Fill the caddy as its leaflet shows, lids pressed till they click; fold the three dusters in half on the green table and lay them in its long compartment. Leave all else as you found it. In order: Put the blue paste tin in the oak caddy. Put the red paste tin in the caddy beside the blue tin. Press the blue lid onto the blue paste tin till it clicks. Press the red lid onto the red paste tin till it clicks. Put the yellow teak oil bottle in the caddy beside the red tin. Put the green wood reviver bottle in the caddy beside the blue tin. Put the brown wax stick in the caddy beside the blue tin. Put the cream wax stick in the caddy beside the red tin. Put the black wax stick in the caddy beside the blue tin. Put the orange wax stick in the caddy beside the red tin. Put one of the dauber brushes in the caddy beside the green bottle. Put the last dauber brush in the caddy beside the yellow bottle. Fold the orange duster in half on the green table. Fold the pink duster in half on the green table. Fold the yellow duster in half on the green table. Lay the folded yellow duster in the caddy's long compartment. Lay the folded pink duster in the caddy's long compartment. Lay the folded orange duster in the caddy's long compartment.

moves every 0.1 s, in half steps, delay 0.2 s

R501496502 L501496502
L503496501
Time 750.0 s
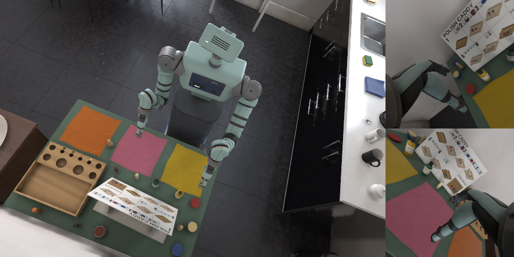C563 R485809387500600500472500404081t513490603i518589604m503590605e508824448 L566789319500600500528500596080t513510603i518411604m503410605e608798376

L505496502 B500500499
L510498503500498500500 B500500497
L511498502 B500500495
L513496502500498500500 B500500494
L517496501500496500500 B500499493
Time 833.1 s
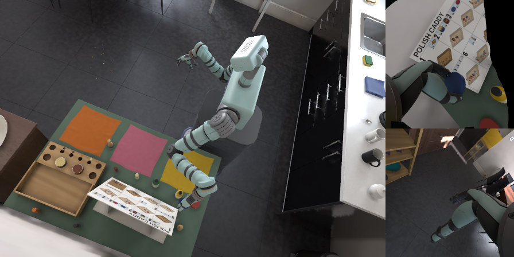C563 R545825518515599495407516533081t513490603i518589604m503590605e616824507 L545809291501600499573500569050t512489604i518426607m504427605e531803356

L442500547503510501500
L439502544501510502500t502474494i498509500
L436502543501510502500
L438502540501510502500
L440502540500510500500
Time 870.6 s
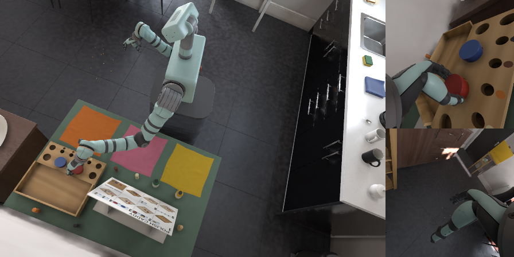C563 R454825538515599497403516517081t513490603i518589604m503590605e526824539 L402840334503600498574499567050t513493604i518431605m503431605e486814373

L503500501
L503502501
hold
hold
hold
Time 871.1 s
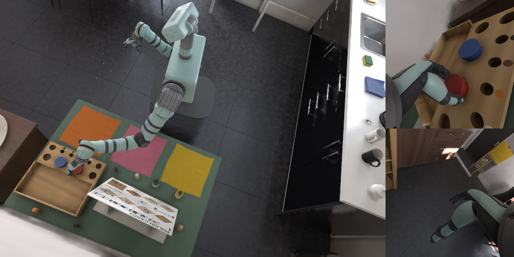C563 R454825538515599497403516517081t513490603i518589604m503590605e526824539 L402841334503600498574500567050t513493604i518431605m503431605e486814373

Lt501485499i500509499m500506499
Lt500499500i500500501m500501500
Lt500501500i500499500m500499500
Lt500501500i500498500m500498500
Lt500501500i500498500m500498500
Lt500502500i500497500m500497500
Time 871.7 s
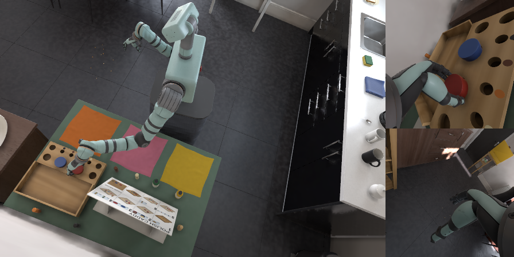C563 R454825539515599497403516517081t513490603i518589604m503590605e526824540 L402841334503600498574500567054t513496604i518429606m502430605e487814373

Lt500507500i500492500m501492500
Lm501492500
Lt500503500
hold
hold
Lt500499500
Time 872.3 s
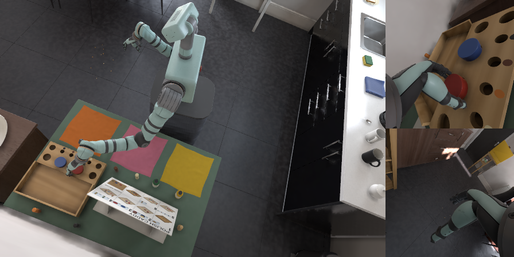C563 R454825538515599497403516517081t513490603i518589604m503590605e526824540 L402841334503600498574499567069t513502604i518421606m503420605e487814374

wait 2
L501484502t500498500i500501500
L503466501t500491501i500503500m500503500
L504440501t500497500i500500499m500502500
L511418501t500495500i500501500m500502500
L535420498500496500500t500486500i500508501m500505500
L560434496501494502500t500502500i500501500m500501500
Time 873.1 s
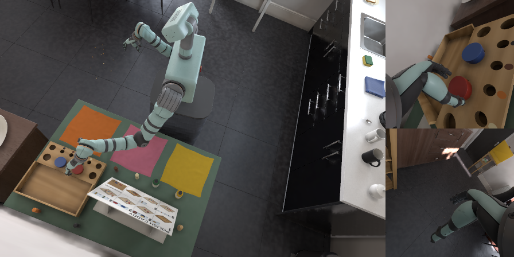C563 R454825538515599497403516517081t513490603i518589604m503590605e526824539 L402834334503600498574500567061t513496605i518423606m503422605e485814374

L578452494501492502500
L589468495502490499500
L591476494502490499500e535520516
L593480494502490499500
L594482491502490499500
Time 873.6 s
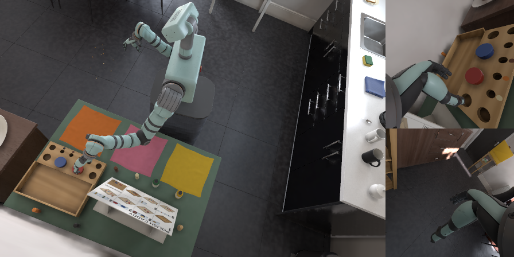C563 R454825538515599497403516517081t513490603i518589604m503590605e526824539 L419819333501600499570501571060t513497605i518424605m503424605e488817378

L594482489502488499500
L594484489502488499500
L593486487502490499500e529512511
L592488484499488498500e530510507
L593492481499486498500e524508509
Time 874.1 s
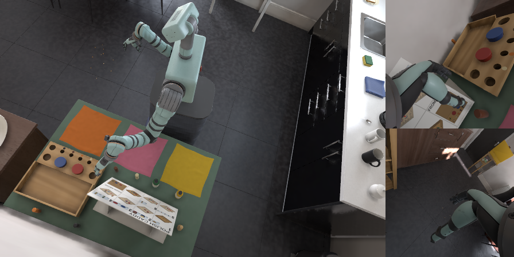C563 R454825539515599497403516517081t513490603i518589604m503590605e526824540 L444814330499600500563501578062t513498605i518423605m503423605e497822383

L595492480501484497500e523506507
L592494479501484497500e526506502
L592496477499484498500
L593496477499486498500
L592496477502486499500
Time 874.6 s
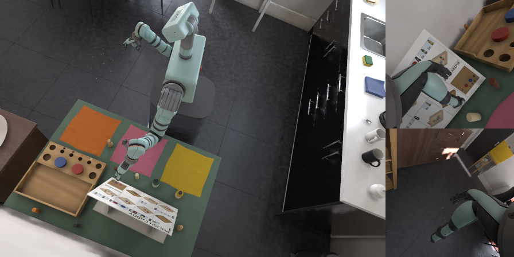C563 R454825539515599497403516517081t513490603i518589604m503590605e526824540 L469812325499600500553500585062t513498605i518423605m503423605e505824385

L591498475502484499500
L591496475499486498500
L591496475499486498500
L592496477499484498500
L592496477500484500500
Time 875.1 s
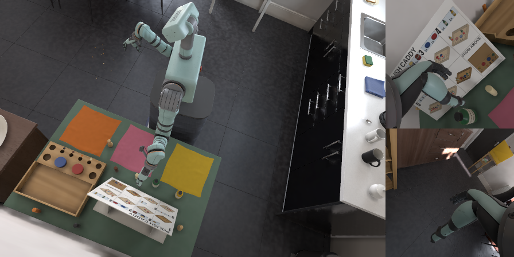C563 R454825539515599497403516517081t513490603i518589604m503590605e526824540 L494812319499600500541500591062t513498605i518423605m503423605e515824383

L589496476500486500500
L589496476499486498500e545492489
L590498478499484498500e540492493
L590500478499484498500e539492495
L587510477499490498500e535492498
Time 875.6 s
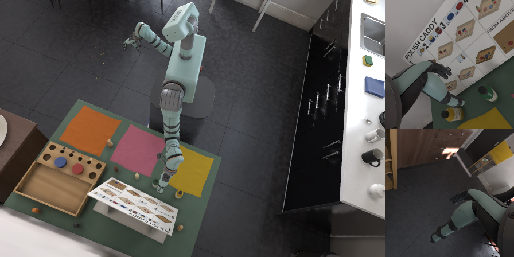C563 R454825539515599497403516517081t513490603i518589604m503590605e526824540 L517812313499600500529500596062t513498605i518423605m503423605e529823380

L579522477e530496507
L560538484500498500500e514502516
L539546491
L518540496
L504526501
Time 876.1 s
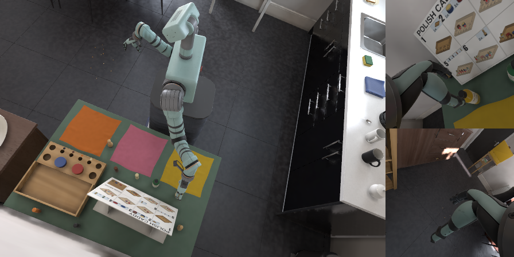C563 R454825538515599497403516517081t513490603i518589604m503590605e526824540 L541817306499600501520500598062t513498605i518423605m503423605e537821380

L499510503
hold
hold
L500498500
hold
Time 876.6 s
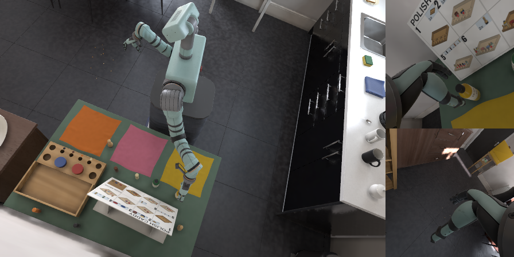C563 R454825538515599497403516517081t513490603i518589604m503590605e526824540 L544824305499600500520500598062t513498605i518423605m503423605e537822384

L500500500
L500504500
L501508502
L501508502
L500508500499500498500
L500508500
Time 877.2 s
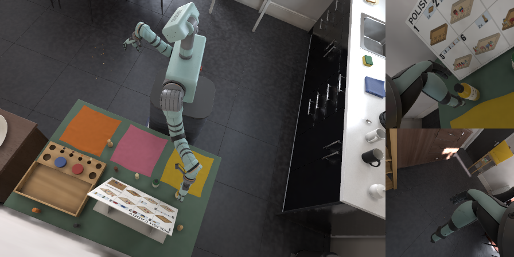C563 R454825538515599497403516517081t513490603i518589604m503590605e526824540 L544825305499600500520500598062t513498605i518423605m503423605e536823385

L501508502
L501508502
L500508500
L500508500
L500508500e491504503
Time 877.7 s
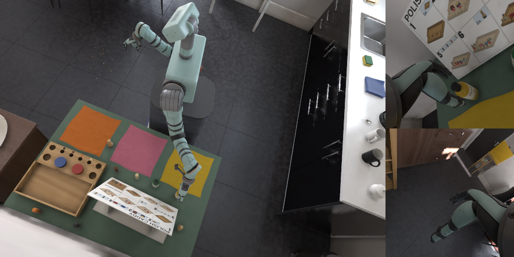C563 R454825539515599497403516517081t513490603i518589604m503590605e526824540 L544828305500600500520500598062t513498605i518423605m503423605e536823387

L500508500
L500508500
L500508500
L501508502
L501508502
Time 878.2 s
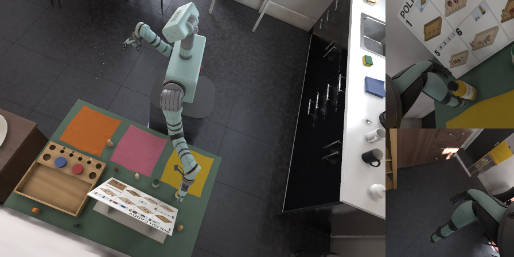C563 R454825539515599497403516517081t513490603i518589604m503590605e526824540 L544831305500600500520500598062t513498605i518423605m503423605e534824388

L500508500
L500508500
L501508502
L501508502
L500508500
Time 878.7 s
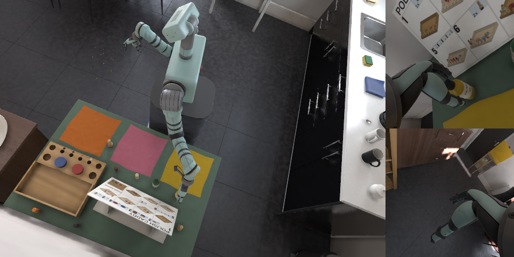C563 R454825539515599497403516517081t513490603i518589604m503590605e526824540 L544835305500600500520500598062t513498605i518423605m503423605e534824389

L500508500
L500508500
L501506502
L501502502
L500500500
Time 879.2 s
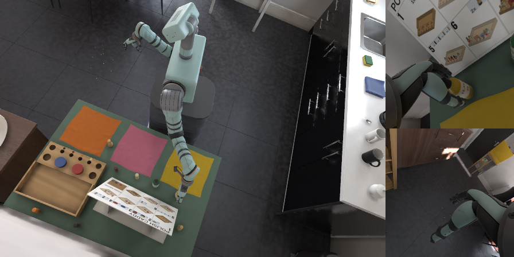C563 R454825539515599497403516517081t513490603i518589604m503590605e526824540 L544838305500600500520500598062t513498605i518423605m503423605e533825390

hold
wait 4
L498498501
hold
L501498502
hold
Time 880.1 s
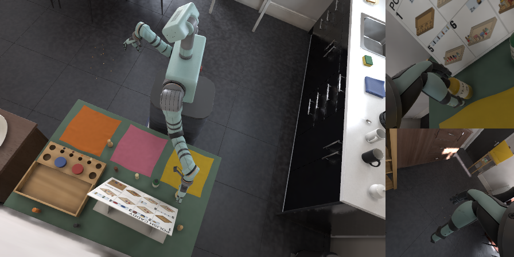C563 R454825539515599497403516517081t513490603i518589604m503590605e526824540 L543838305500600500520500598062t513498605i518423605m503423605e533825391

hold
Lt500497500i500504500m500504500
Lt500496500i500505500m500505500
Lt500496500i500505500m500505500
Lt500496500i500505500m500505500
Lt500496500i500505500m500505500
Lt500496500i500505500m500505500
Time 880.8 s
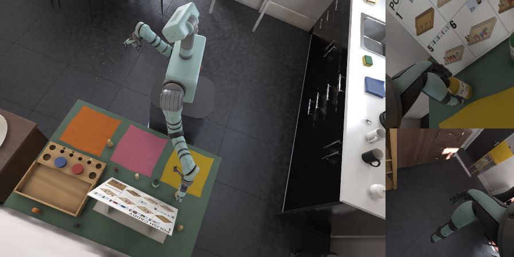C563 R454825539515599497403516517081t513490603i518589604m503590605e526824540 L543838305500600500520500598054t513495605i518428605m503428605e533825391

Lt500496500i500505500m500505500
Lt500496500i500505500m500505500
Lt500496500i500505500m500505500
Lt500496500i500505500m500505500
Lt500496500i500505500m500505500
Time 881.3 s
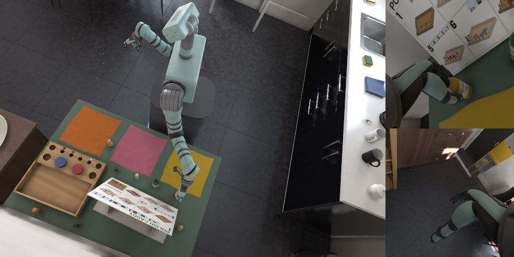C563 R454825539515599497403516517081t513490603i518589604m503590605e526824540 L543838305500600500520500598041t513489605i518435605m503435605e533825391

Lt500496500i500505500m500505500
Lt500499500i500501500m500501500
Lt500490498i500505499m500502499
Lt501481496i499510497m500504498
Lt502477494i499514496m500507497
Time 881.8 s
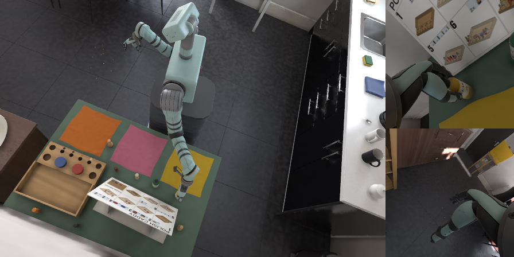C563 R454825539515599497403516517081t513490603i518589604m503590605e526824540 L543838305500600500520500598033t513487605i518440606m503441606e533825391

Lt502479495
Lt502478495i499515496m501509498
hold
Lm501508498
hold
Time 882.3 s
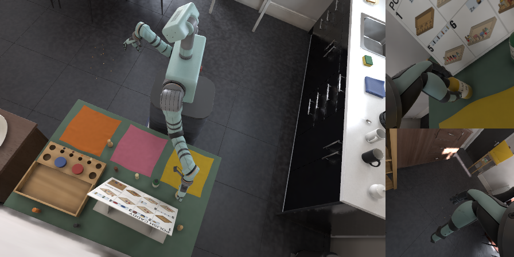C563 R454825539515599497403516517081t513490603i518589604m503590605e526824540 L543838305500600500520500598030t513484605i517441605m503441605e533825391

L500494500
L500482500
L500462500e499498485
L501434502e505494471
L501414502e516488459
L500408500e524482452
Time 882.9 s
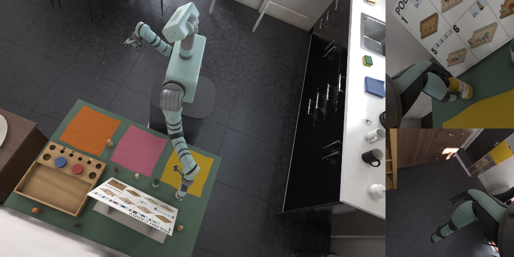C563 R454825538515599497403516517081t513490603i518589604m503590605e526824540 L543833305500600500520500598030t513484605i517441605m503441605e533824389

L496408501e527478450
L484412508500502500500e529478454
L467424514500504500500e552474472
L442450522500510500500e550480491
L426472530501516502500e521492499
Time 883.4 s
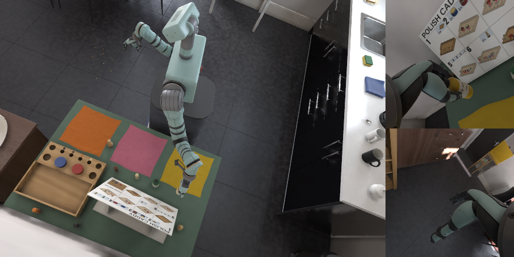C563 R454825538515599497403516517081t513490603i518589604m503590605e526824540 L540809306501600499520500598030t513484605i517441605m503441605e539820377

L416486533501516502500e498502501
L414494532501514502500e498502501
L413496530501516502500t500478494e513496500
L414496527501516502500e525486492
L414498527501514502500e520484485
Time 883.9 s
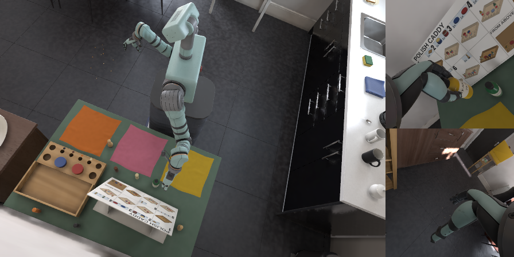C563 R454825539515599498403516517081t513490603i518589604m503590605e526824540 L519804314501600499533500594030t513484605i517441605m503441605e545818376

L414498527501514504500e513484477
L412500526501516504500
L411500524501516502500
L411500524501514502500e474492462
L412500521501514502500e474488460
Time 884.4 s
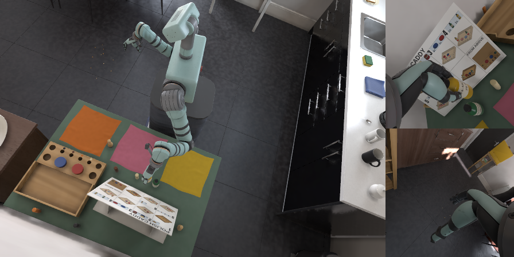C563 R454825538515599497403516517081t513490603i518589604m503590605e526824540 L495805321500600499546500589030t512484604i517441605m503441605e547814371

L412500521501514502500e457496466
L412500521501514502500e441502476
L412502520501514502500e434504480
L412502520501514502500e433504485
L413504517501516502500e435502488
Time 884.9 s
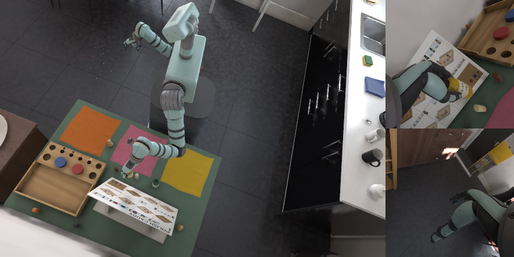C563 R454825538515599497403516517081t513490603i518589604m503590605e526824540 L471806326501600500557500582030t512484604i517441605m503441605e536813362

L412504515498516501500
L413508511498514501500
L413512504501512502500
L413514498501512502500
L416520495499512503500t502478494i500514496
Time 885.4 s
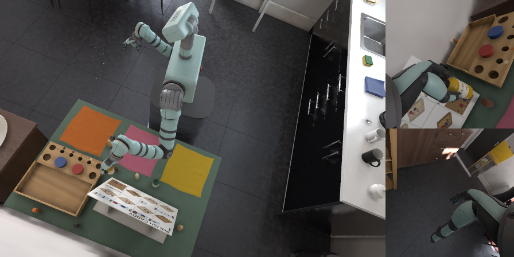C563 R454825538515599497403516517081t513490603i518589604m503590605e526824540 L446809329501600500567499574030t512484604i517441605m503441605e518813358

L422530493499512503500
L434540493499510503500
L456550494499506504500
L476552498
L490538501
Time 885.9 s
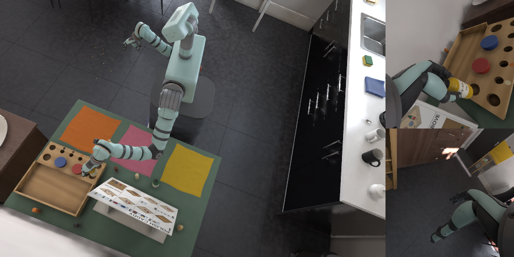C563 R454825538516599498403516517081t513490603i518589604m503590605e526824540 L425819327501600500574499567030t512484604i518441605m503441605e505810356

L498522501
L500508500
hold
hold
hold
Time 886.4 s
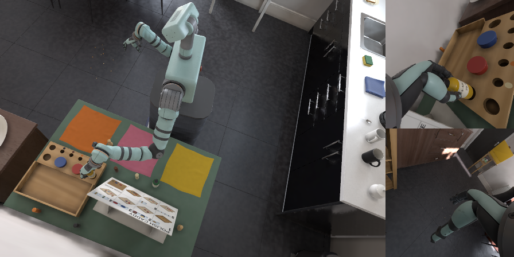C563 R454825538515599497403516517081t513490603i518589604m503590605e526824540 L422827327500600500574500567030t512484604i518441605m503441605e506811357

hold
Lt503478494
L505494502
hold
hold
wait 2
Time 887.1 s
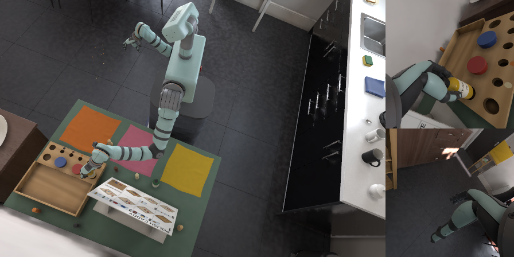C563 R454825538515599497403516517081t513490603i518589604m503590605e526824540 L422827327500600500574501567030t513484604i518441605m503441605e507811357

L501498502499500498500
L501502502497500499500
L503504501497500499500
L503506501
L503506501
L503506501
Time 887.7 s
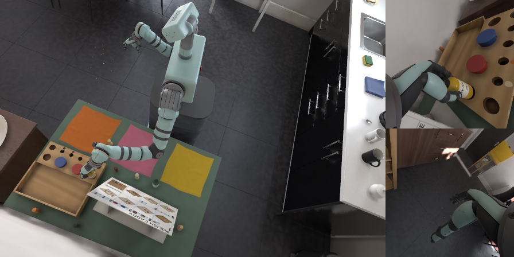C563 R454825538515599497403516517081t513490603i518589604m503590605e526824540 L422828327501600498574500567030t513484604i518441605m503441605e507811357

L503506501497500499500
L503506501
L501506502
L501506502
L503506501
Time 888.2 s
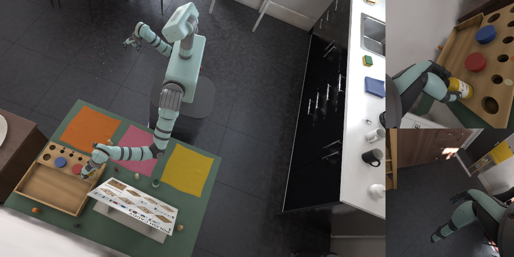C563 R454825538515599497403516517081t513490603i518589604m503590605e526824540 L422831327502600497574501567030t513484604i518441605m503441605e507812358

L503506501
L503506501
L503504503
L503502503
L503502501
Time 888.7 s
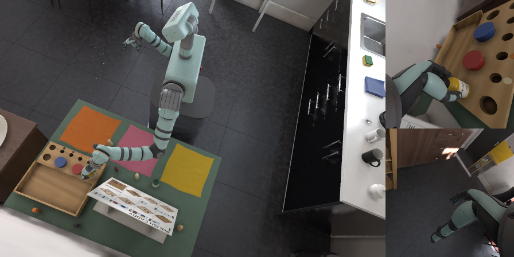C563 R454825538515599497403516517081t513490603i518589604m503590605e526824540 L422834327502600497574500567030t513484604i518441605m503441605e508812358

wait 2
L502500499t501486497i500509498m500506498
Lt500497500i500502500m500501500
Lt500501500i500499500m500499500
Lt500501500i500498500m500498500
Lt500501500i500498500m500498500
L503498501t500502500i500498500m500497500
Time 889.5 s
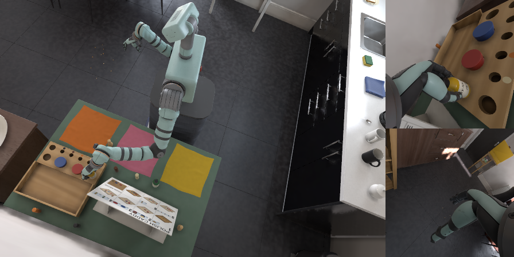C563 R454825539515599497403516517081t513490603i518589604m503590605e526824540 L422835327501600497575501567033t513486604i518440606m503440605e508812358

Lt500506500i500493500m500493500
Lt500509500i500489500m500489500
Lt500506500i499491500
hold
hold
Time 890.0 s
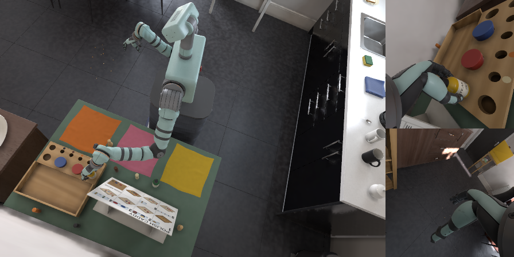C563 R454825538515599497403516517081t513490603i518589604m503590605e526824540 L422835327502600498574500567046t513491605i518433606m503433605e508812358

hold
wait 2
L503484501t500503500i500496500m500497500
L503466501
L503442501
L506422500
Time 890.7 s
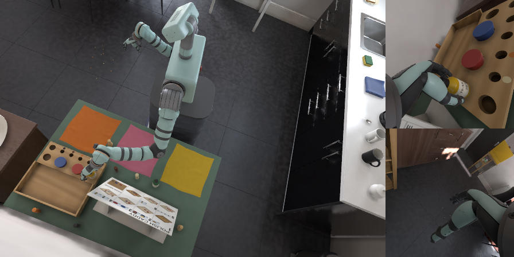C563 R454825538515599497403516517081t513490603i518589604m503590605e526824540 L422834327502600497574500567055t513495605i517427606m503427605e508812358

L524418502503498501500
L546430503
L566454503500496500500
L584474503502492499500
L590484503503492501500
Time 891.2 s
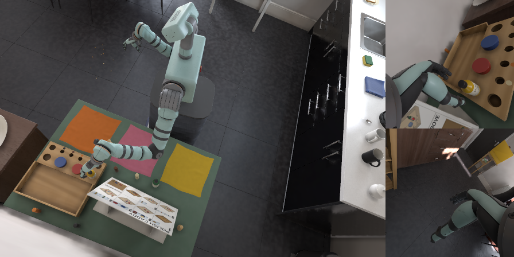C563 R454825538516599497403516517081t513490603i518589604m503590605e526824540 L427816327501600498574501567060t513497604i517424606m503425605e506810356

L589488501503494501500
L590492499502494499500
L590496497502492499500
L592498496501492497500
L591498494501494497500
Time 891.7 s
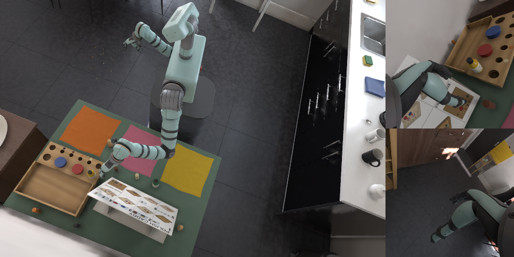C563 R454825538515599497403516517081t513490603i518589604m503590605e526824540 L451812327499600499570501572060t513497604i517424606m503425605e523814359

L590500491502494499500
L589502489502494499500e569498534
L589502489499494498500e564498539
L587502489499494498500e564494539
L587502489502494499500e561490543
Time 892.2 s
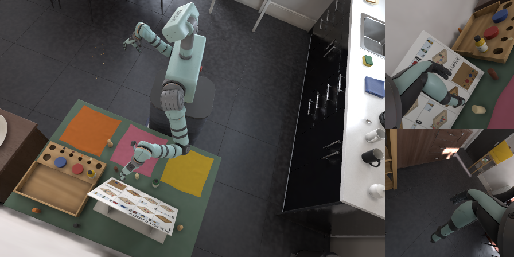C563 R454825538515599497403516517081t513490603i518589604m503590605e526824540 L475812325499600500565500576060t513497604i517424606m503425605e543813366

L589504489502494499500e556490546
L587508487499494498500e547494552
L581516489499494498500e537498553
L561532492
L538546493
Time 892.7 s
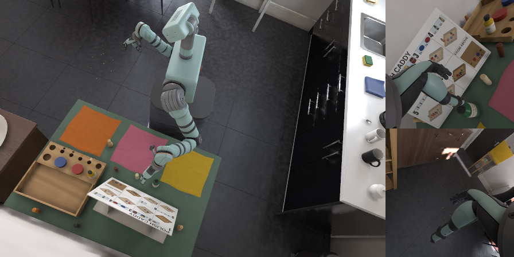C563 R454825538515599497403516517081t513490603i518589604m503590605e526824540 L497813322499600501561500579060t513497604i517424606m503425605e559811379

L520538495
L509524497
L504510499
hold
hold
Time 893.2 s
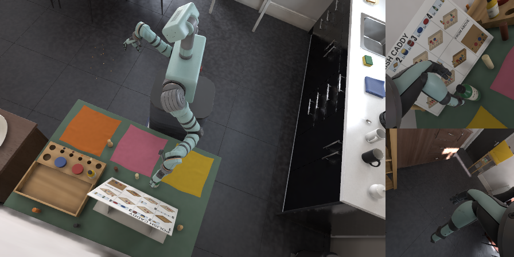C563 R454825539515599497403516517081t513490603i518589604m503590605e526824540 L510823320499600501560500580060t513497604i517424606m503425605e561814391

hold
hold
hold
L497498499
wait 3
L501500502
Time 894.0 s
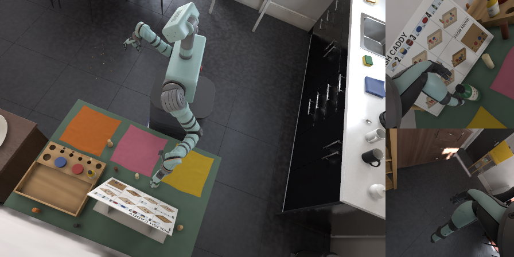C563 R454825539515599497403516517081t513490603i518589604m503590605e526824540 L510824320500600501560500580060t513497604i517424606m503425605e560814391

L501502502
L500506500
L500508500
L501508502
L501508502
L500508500e503500508
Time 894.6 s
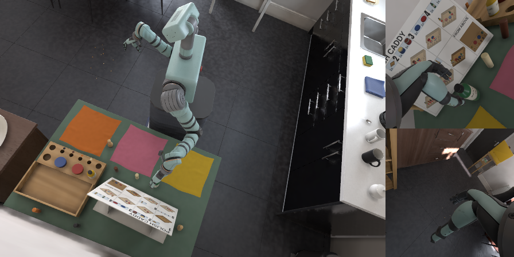C563 R454825539515599497403516517081t513490603i518589604m503590605e526824540 L510826320500600500560500580060t513497604i517424606m503425605e560815392

L500508500499498498500e506498506
L501508502e504498507
L503508501e504498507
L500508500e504498505
L500508500e504500505
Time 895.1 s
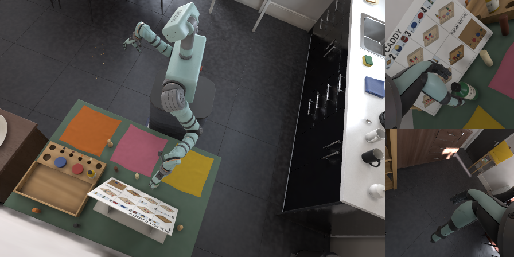C563 R454825539515599497403516517081t513490603i518589604m503590605e526824540 L510828320500600500559500581060t513497604i517424606m503425605e560815393

L500508500e504500505
L500508500e504500505
L500508500e502500506
L500510500e504500507
L501510502e504498507
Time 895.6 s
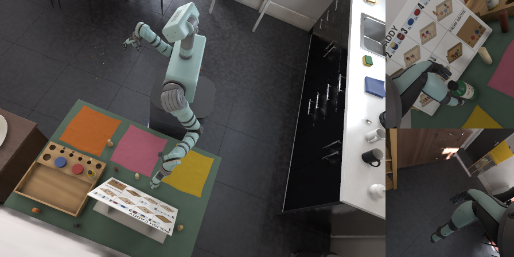C563 R454825539515599497403516517081t513490603i518589604m503590605e526824540 L510832320501600500559500581060t513497604i517424606m503425605e561814395

L501508502e504498505
L500508500e504498505
L500508500e504500505
L500508500e506498504
L500508500e507496502
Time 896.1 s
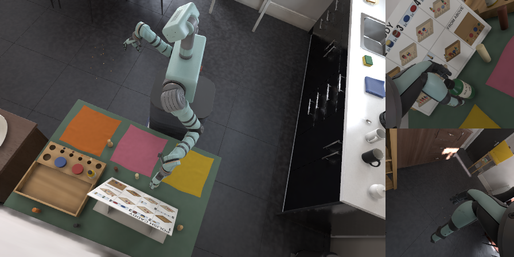C563 R454825539515599497403516517081t513490603i518589604m503590605e526824540 L510835320500600500559500581060t513497604i517424606m503425605e562814396

L500508500e507496502
L500506500e509496501
L500502500e510494499
Le508494499
hold
